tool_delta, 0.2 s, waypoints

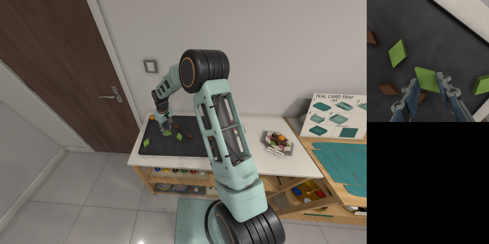R -113 628 511, 0 100 1, -67 1 -74, 34. Base. Camera 714, 0 73 68, 100 0 0

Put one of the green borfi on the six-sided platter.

R530459490500501502499 B500500500
